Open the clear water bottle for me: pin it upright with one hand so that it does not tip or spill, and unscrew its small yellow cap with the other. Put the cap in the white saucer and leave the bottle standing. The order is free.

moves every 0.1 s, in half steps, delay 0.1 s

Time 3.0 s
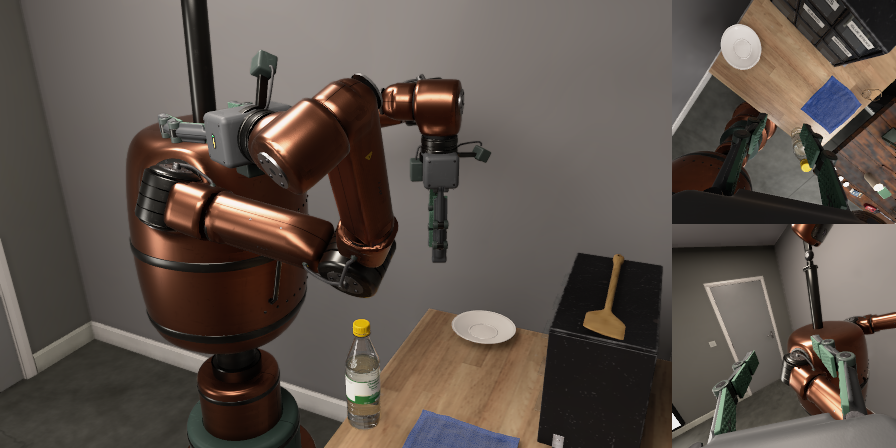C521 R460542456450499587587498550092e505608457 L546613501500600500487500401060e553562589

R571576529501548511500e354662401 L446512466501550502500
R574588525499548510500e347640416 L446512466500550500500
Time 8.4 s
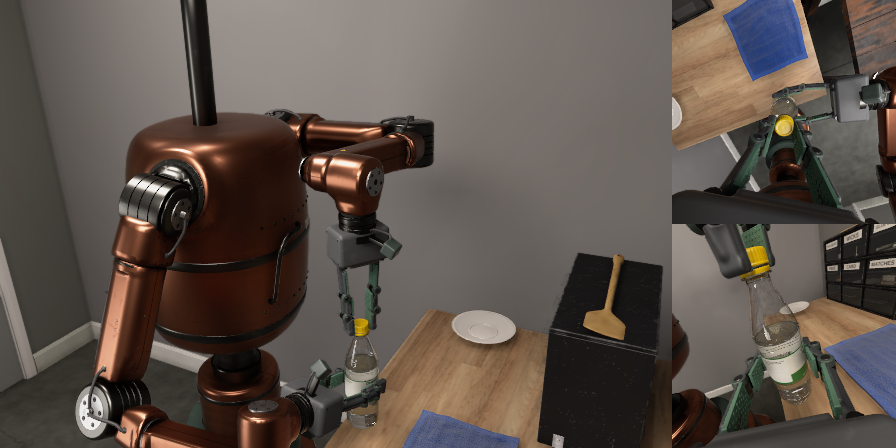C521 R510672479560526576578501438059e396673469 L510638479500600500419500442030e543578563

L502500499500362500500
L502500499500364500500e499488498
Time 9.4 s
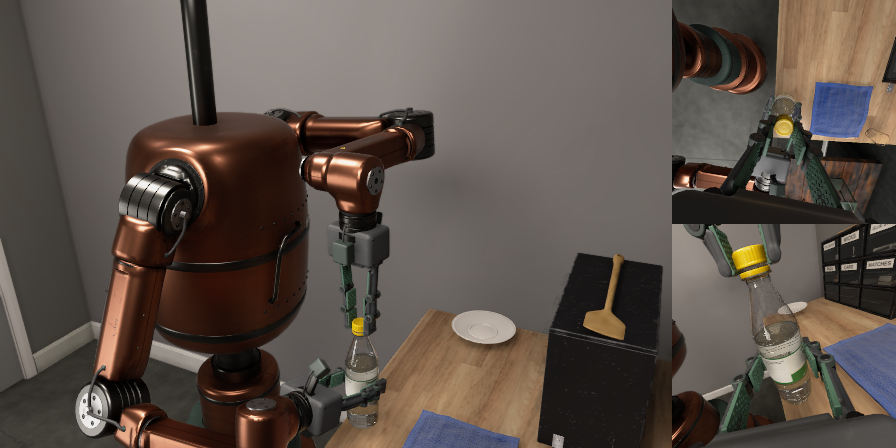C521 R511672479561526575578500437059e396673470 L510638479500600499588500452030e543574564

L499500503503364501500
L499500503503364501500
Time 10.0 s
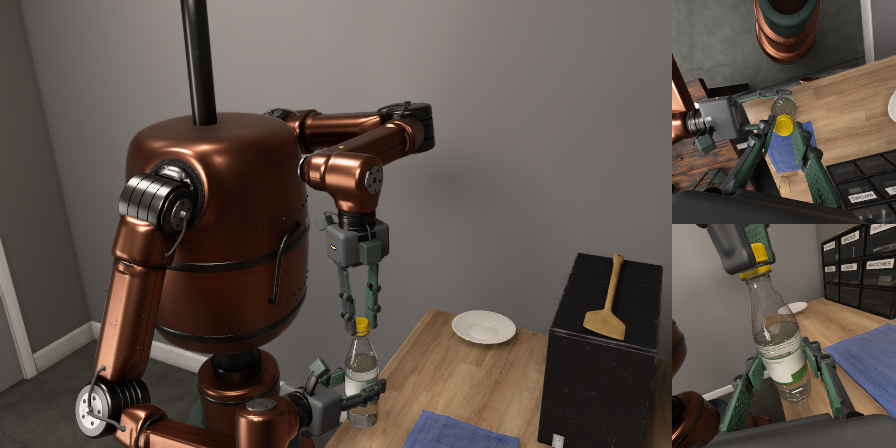C521 R511672479561526575578500437059e396673470 L511638479501600499576500565030e542570563

Re498500501 L498500504502366503500
L498500504501366502500e497478502
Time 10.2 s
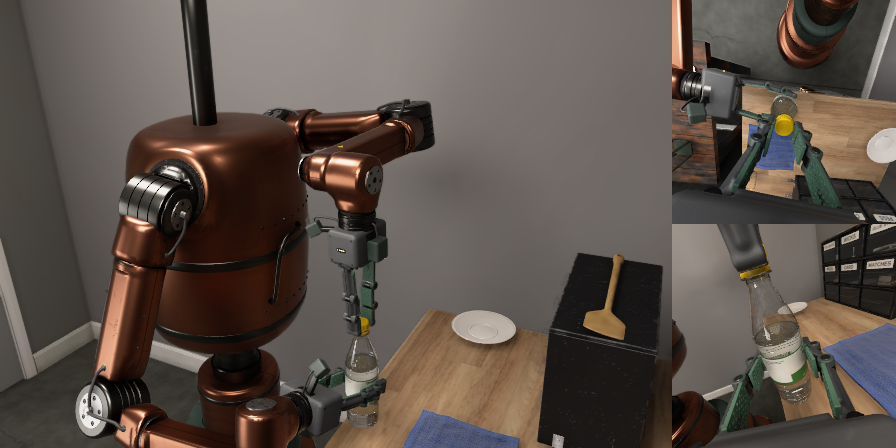C521 R511672479561526575578500437059e396674470 L511638479501600499544500590030e542568563

L497498502501374502500
L497496502499384503500
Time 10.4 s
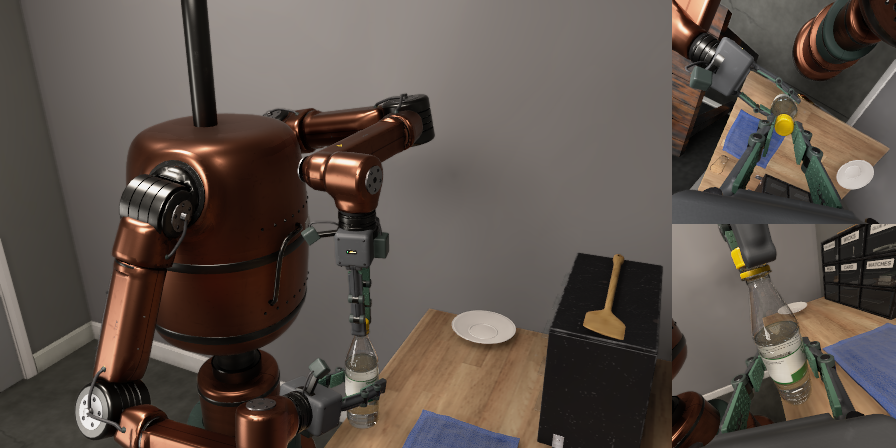C521 R511672479561526575578500437059e396673470 L511638479501600500507500600030e541566563

L498488501499408503500
L498482501499432503500
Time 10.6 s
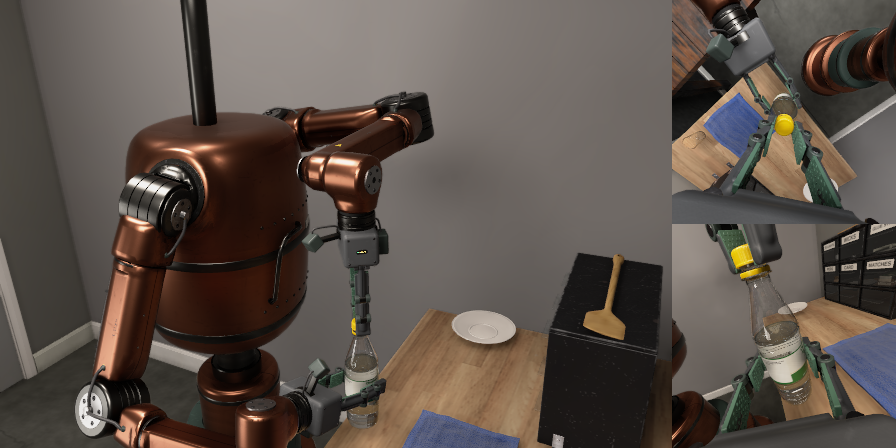C521 R510672479561526575578500437059e396673470 L511637479501600500473500596030e541565563

L498482501500462500500
hold
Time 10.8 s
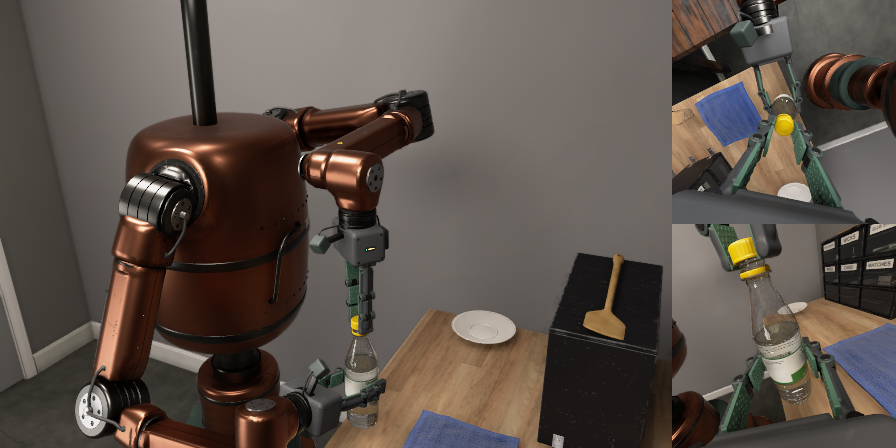C521 R510672479561526575578500437059e396673470 L511636479500600500455500589030e541564563

L500498500500496500500
L501500502
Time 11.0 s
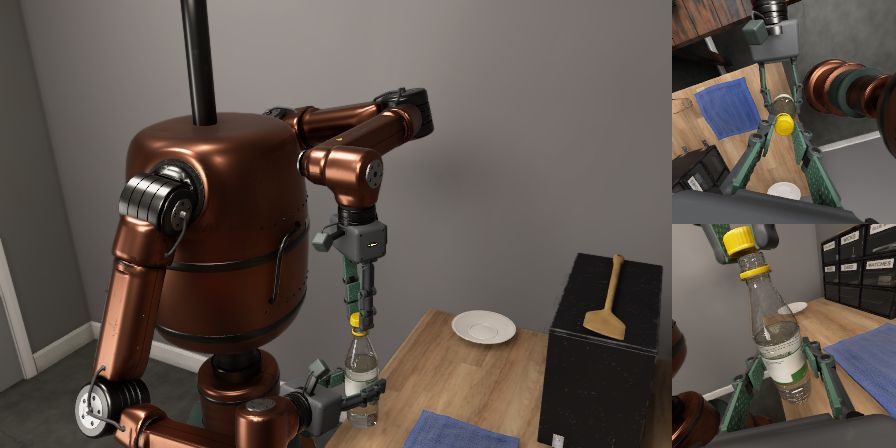C521 R510672479561526575578501437059e396673470 L510635479500600500452500588030e541563563

hold
R500500500499500498540 L501496502
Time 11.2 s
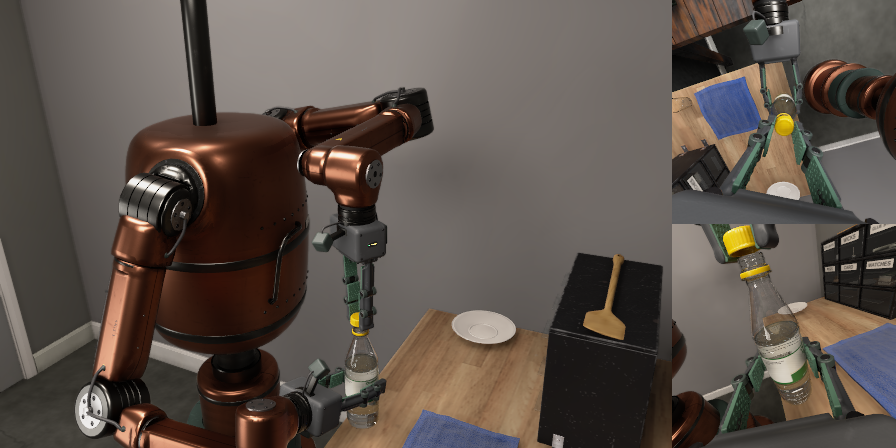C521 R510672479561526575578500437059e396673470 L511635479500600500452500588030e541564564

R500500500499500498540 L506486506
R500500500500500500540 L514474513
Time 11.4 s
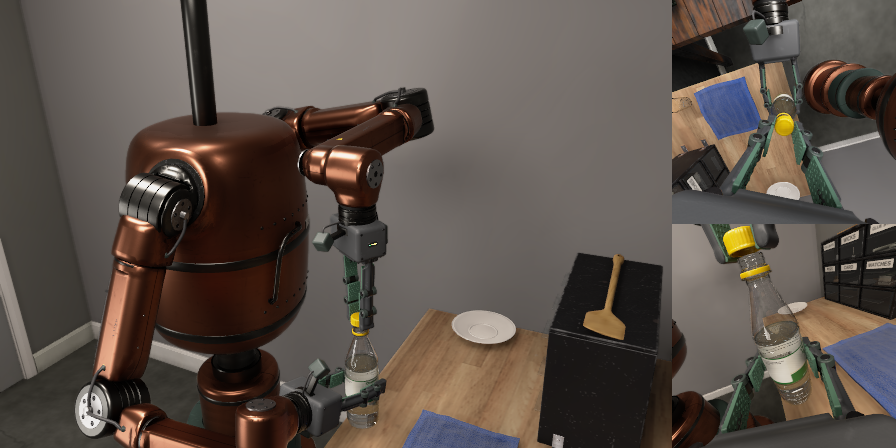C521 R510672479561526575578500437062e396673470 L511635479500600500452500588030e541563564

R501500502500500500539 L535466533
R500498500 L557468555
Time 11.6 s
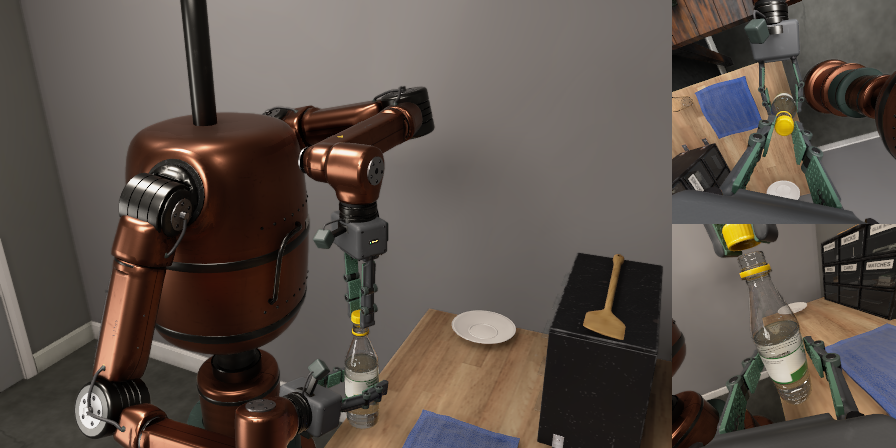C521 R510672479561526575578500437077e396673470 L512633480500600500452500588030e542562566

R493494492 L579478575
R483486482 L591492589e549494599
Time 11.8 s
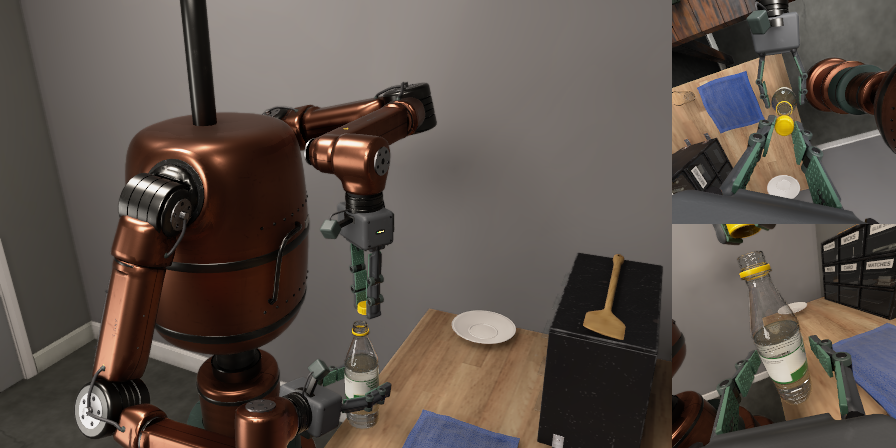C521 R510672479561526575578500437095e396673470 L517630485500600500452500588030e546561573

R467476461 L598506592
R453468446 L597516595
